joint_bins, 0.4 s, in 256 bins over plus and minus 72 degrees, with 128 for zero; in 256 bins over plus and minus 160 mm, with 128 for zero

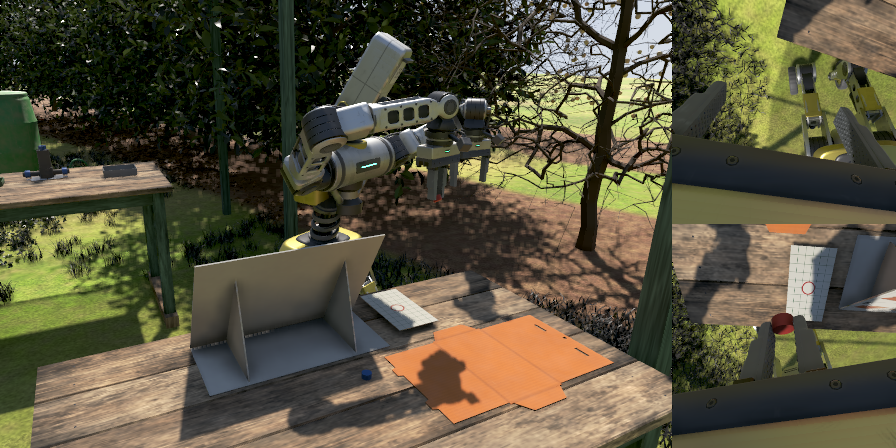R joints 127 33 -100 98 -58 96 -108, 400 -122 328, 0 0 -100, -14 -99 0, 20. L joints 130 56 -101 121 120 -98 44, 331 209 290, 0 0 -100, -34 -94 0, 110. Torso joints 385. Base. Camera 968 -1202 647, -60 74 -32, 77 63 1

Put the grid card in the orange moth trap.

128 128 128 128 128 128 128 43 128 128 128 128 128 128 128 255 128 130 128 112
